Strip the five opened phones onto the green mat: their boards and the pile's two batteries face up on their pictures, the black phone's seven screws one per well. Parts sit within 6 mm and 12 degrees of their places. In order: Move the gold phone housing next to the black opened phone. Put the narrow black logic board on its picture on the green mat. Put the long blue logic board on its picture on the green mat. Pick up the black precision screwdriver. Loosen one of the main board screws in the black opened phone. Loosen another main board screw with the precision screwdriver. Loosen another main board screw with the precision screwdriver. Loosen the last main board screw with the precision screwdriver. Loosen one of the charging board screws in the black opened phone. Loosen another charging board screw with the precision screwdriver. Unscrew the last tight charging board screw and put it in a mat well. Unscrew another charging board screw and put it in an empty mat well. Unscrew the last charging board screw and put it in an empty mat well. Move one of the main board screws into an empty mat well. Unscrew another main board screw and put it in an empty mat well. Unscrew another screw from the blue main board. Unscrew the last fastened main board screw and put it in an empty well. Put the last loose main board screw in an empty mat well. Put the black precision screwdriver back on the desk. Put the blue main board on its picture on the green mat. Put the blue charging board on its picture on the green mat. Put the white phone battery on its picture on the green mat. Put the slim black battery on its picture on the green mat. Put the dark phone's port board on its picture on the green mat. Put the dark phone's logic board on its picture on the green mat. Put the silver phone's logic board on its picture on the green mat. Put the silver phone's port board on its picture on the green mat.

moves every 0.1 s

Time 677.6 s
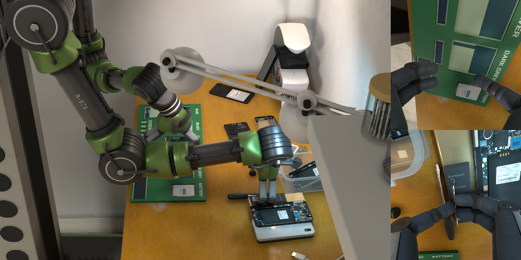C536 R544760535500600500505500400000t500490630i512506630m488506630e459711514 L483749563487599498599513510049t500534630i512468631m488468630e422716628

Rt500503498i500500499m500500499
Rt500504499i500499500m500499500
Ri500499500m500499500
hold
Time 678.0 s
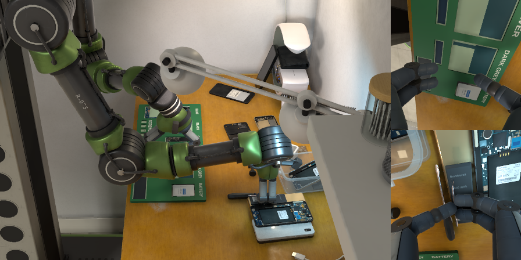C536 R544760534500600500505500400000t500492629i512506630m488506630e459711514 L483749563487599498599513510049t500534630i512468631m488468630e422716628

hold
R499498500t500502499m500499500
R499496500
R499493500
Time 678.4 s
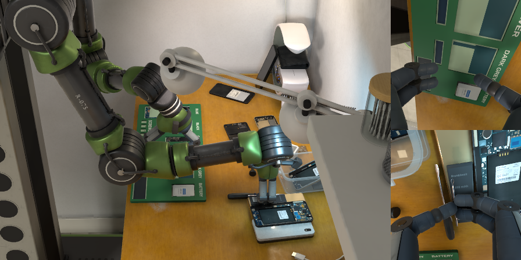C536 R544759534500600500505500400000t500493629i512506630m488506630e459711514 L483750563487599498599513510049t500534630i512468631m488468630e422716628

R499491500t500502499i500499499m500498499
R499485500i500499500
R499482500
R499485500i500499500m500499500
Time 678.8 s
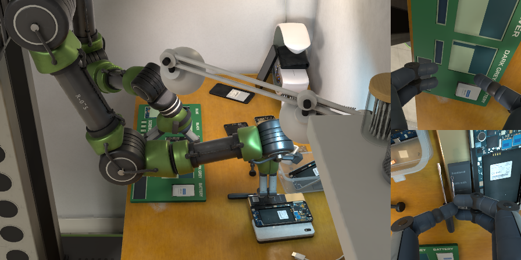C536 R544755534500600500505500400000t500494628i512506630m488505630e459711514 L483749563487599498599513510049t500534630i512468631m488468630e422716628

hold
Rt500501500
R500498501
Ri500499500
